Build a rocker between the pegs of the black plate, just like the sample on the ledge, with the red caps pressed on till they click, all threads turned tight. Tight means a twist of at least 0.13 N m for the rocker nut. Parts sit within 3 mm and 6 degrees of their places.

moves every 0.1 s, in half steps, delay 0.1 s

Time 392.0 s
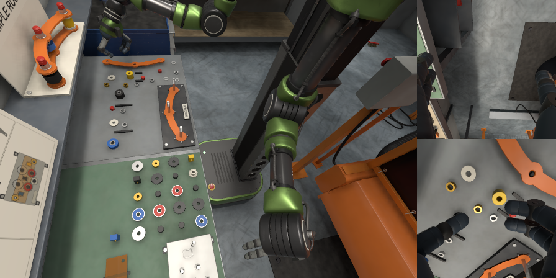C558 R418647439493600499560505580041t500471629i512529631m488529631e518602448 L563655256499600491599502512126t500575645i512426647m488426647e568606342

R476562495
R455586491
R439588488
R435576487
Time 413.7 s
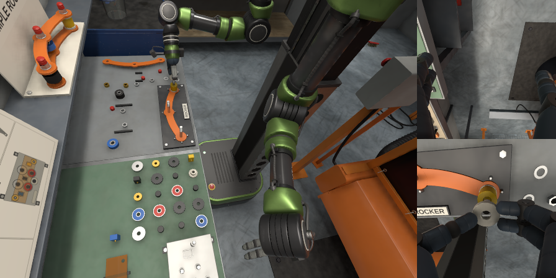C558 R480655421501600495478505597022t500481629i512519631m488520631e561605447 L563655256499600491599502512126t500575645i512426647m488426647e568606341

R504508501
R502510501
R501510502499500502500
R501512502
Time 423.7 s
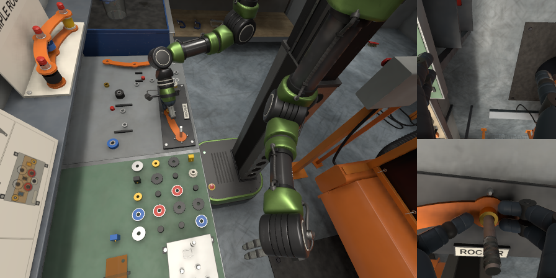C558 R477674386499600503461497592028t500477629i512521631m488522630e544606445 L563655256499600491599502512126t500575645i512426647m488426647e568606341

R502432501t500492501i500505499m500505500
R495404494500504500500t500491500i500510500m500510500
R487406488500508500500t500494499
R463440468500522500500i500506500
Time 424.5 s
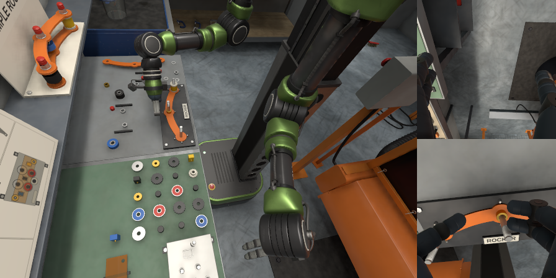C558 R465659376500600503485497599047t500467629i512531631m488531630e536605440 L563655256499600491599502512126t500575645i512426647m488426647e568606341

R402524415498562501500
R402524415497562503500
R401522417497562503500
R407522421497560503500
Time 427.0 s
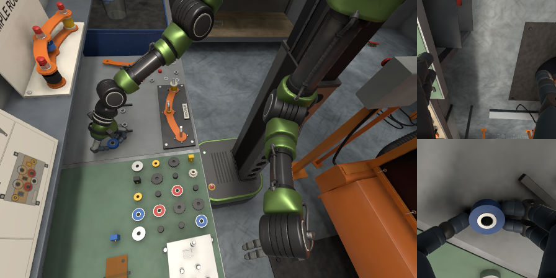C558 R428679345500600500560500580035t500472630i512524631m488524631e498583407 L563655256499600491599502512126t500575645i512426647m488426647e568606342

R501496502t500507497i500498498m500498498
R501488502t500507497i500497498m500497498
R501478502i500495498m500495498
R507472504
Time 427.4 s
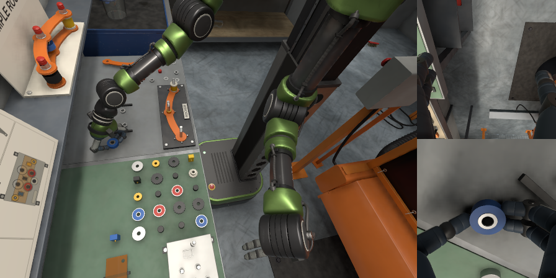C558 R428678344500600500560500580033t500475629i512525630m488525630e499584408 L563655256499600491599502512126t500575645i512426647m488426647e568606342

R512470510
R525470520
R541470531
R563466548
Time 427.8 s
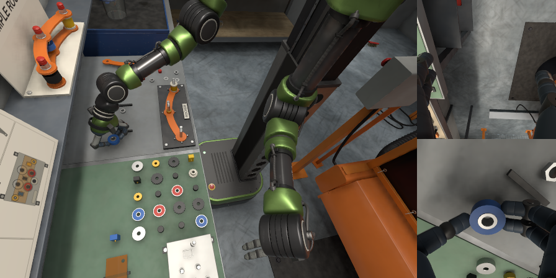C558 R431672346500600500560500580033t500474629i512524630m488524630e504589412 L563655256499600491599502512126t500575645i512426647m488426647e568606342

R579460558
R589456568
R592456569
R594458571
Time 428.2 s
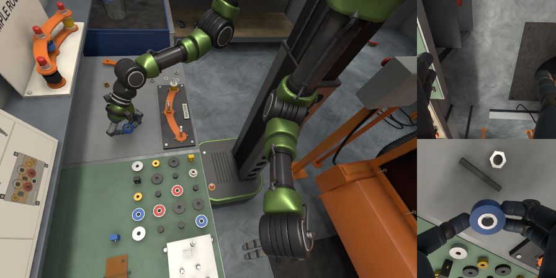C558 R444665357499600500560501580033t500474629i512524630m488524630e519599424 L563655256499600491599502512126t500575645i512426647m488426647e568606342

R594458571
R593460573
R591464575
R588474578
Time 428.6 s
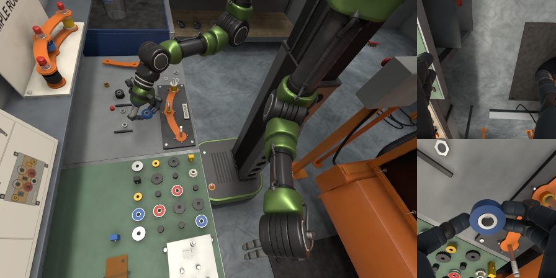C558 R461658369499600500561501580033t500474629i512524630m488524630e536605438 L563655256499600491599502512126t500575645i512426647m488426647e568606342

R583482581
R568494574
R548502562
R527506537
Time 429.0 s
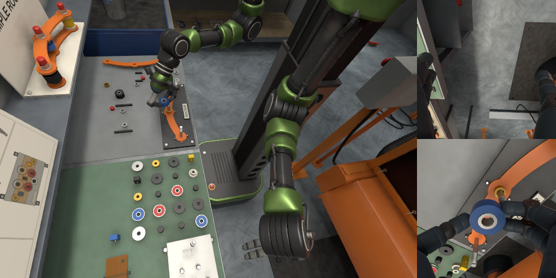C558 R475655383500600500560501580033t500474629i512524630m488524630e551606451 L563655256499600491599502512126t500575645i512426647m488426647e568606341

R511504518500500500500
hold
hold
hold
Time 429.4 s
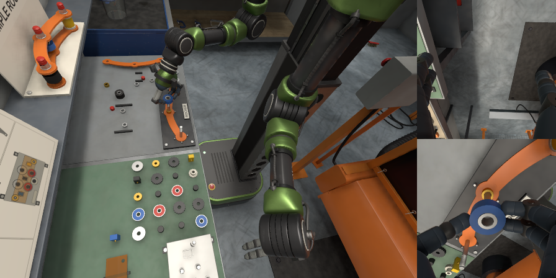C558 R477656386500600500560501580033t500474629i512524630m488524630e556605454 L563655256499600491599502512126t500575645i512426647m488426647e568606341

R502502501
R501506502502500499500
R501508502
R501510502
R502510501
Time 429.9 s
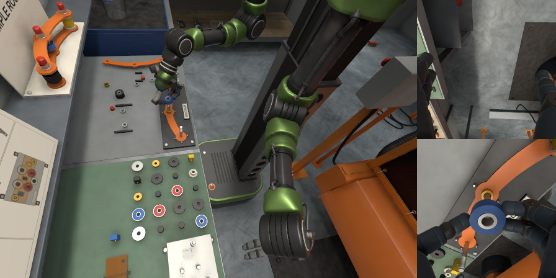C558 R477657386500600500560500580033t500474629i512524630m488524630e555605454 L563655256499600491599502512126t500575645i512426647m488426647e568606341

R502510501
R501512502
R501516502
R501530502
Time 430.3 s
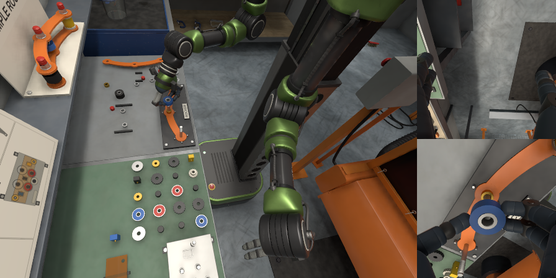C558 R477659386500600501560499580033t500474629i512524630m488524630e555605454 L563655256499600491599502512126t500575645i512426647m488426647e568606341

R502544501
R502554501
R502554501t500504499i500496499m500496499
R501536502t500501500i500499500m500499500
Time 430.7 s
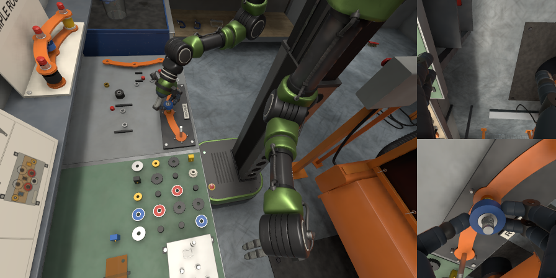C558 R477666386501600501560499580033t500475629i512524630m488524630e555605454 L563655256499600491599502512126t500575645i512426647m488426647e568606341

R501518502t500499500i500501500m500501500
Rt500498500i500502500m500502500
Rt500497500i500503500m500503500
Rt500496500i500504500m500504500
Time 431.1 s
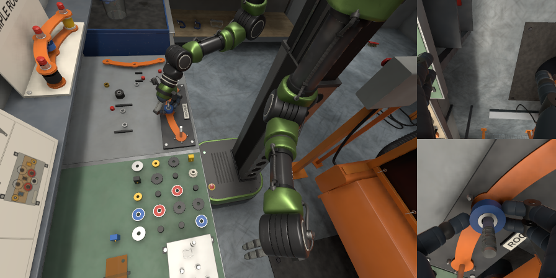C558 R477671386500600501560499580035t500473629i512525631m488526631e555605453 L563655256499600491599502512126t500575645i512426647m488426647e568606341

Rt500496500i500505500m500505500
Rt500497500
hold
hold
hold
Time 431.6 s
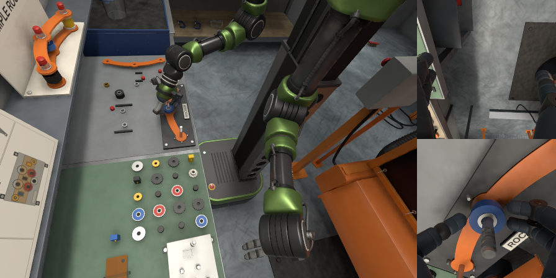C558 R477671387500600501560499580046t500468629i512531631m488531631e555605453 L563655256499600491599502512126t500575645i512426647m488426647e568606341

hold
R502466501
R497434503t500504500i500496500m500496500
R478416510499500502500t500505500i500495500m500495500
R453424524499502502500i500495500m500495500
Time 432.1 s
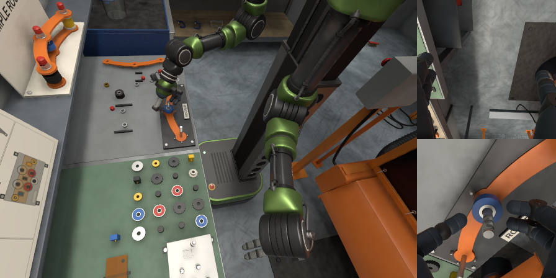C558 R477664387500600501560499580043t500470629i512530631m488530631e555605454 L563655256499600491599502512126t500575645i512426647m488426647e568606341

R424452538499502504500t500505500i500495500m500495500
R400480550498504506500t500500501i500499500m500499500
R386500556498504506500t500502499i500498499m500498499
R383508559498504506500t500503500i500497500m500497500
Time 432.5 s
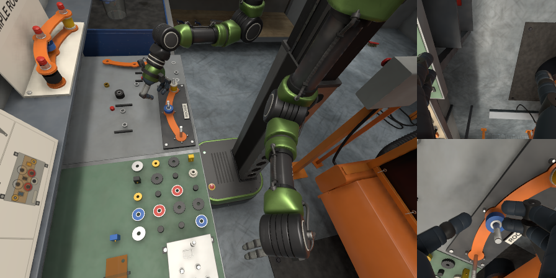C558 R462656393498600500562502579035t500474630i512525631m488525631e551606449 L563655256499600491599502512126t500575645i512426647m488426647e568606341

R383512559498504508500t500502500i500498500m500498500
R384514560498504508500t500504499i500497499m500497499
R385516558500504508500t500501500i500499500m500499500
R385518558500504508500
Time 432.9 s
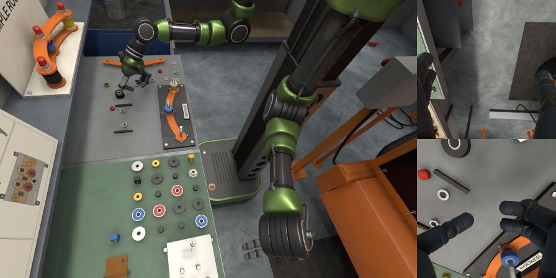C558 R440659404494600498564505577028t500477629i512522630m488522630e539606444 L563655256499600491599502512126t500575645i512426647m488426647e568606341

R386522556500504508500t500499501
R385524558498504508500
R388526557498504508500
R392526556498504508500
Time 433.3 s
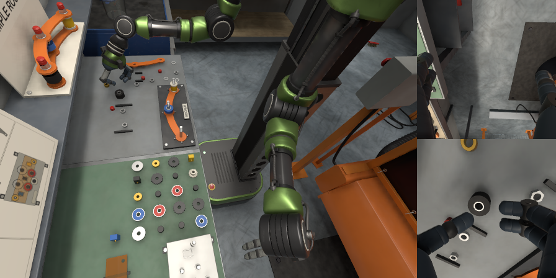C558 R422663413491600498565508576029t500477629i512522630m488522630e523603442 L563655256499600491599502512126t500575645i512426647m488426647e568606342

R407522548
R429516537500502506500
R458508521
hold
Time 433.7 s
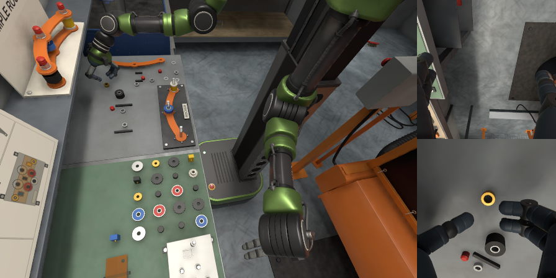C558 R402668422487599497566511574029t500477630i512522630m488522630e507598443 L563655256499600491599502512126t500575645i512426647m488426647e568606342

hold
hold
R502500501
hold
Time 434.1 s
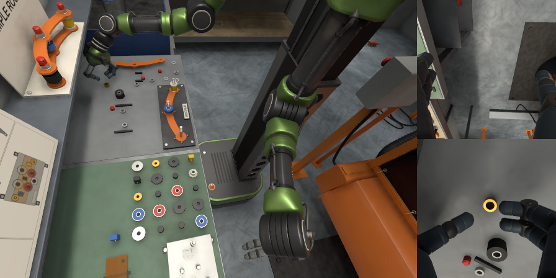C558 R401668423486599497566511574029t500477630i512522630m488522630e505597443 L563655256499600491599502512126t500575645i512426647m488426647e568606342

hold
R502516501501500490500
R502532499503500482500
R502540499504500478500
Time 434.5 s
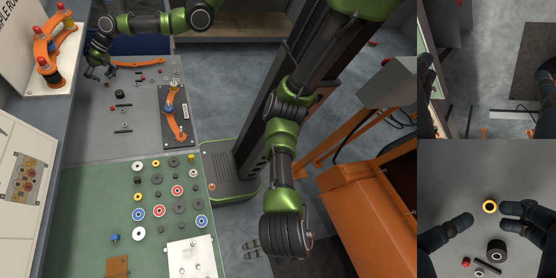C558 R401670423489599498566509574029t500477630i512522630m488522630e504596443 L563655256499600491599502512126t500575645i512426647m488426647e568606342

R502538499504500480500
R502534499
R502528501t500504500i500496500m500496500
R504520501t500505500i500495500m500495500
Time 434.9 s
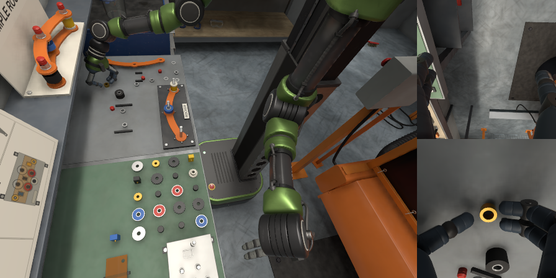C558 R401676422500600500567501574029t500477630i512522630m488522630e495591442 L563655256499600491599502512126t500575645i512426647m488426647e568606342

R504508501500500500500t500505500i500495500m500495500
Rt500505500i500495500m500495500
Rt500505500i500495500m500495500
Rt500505500i500495500m500495500
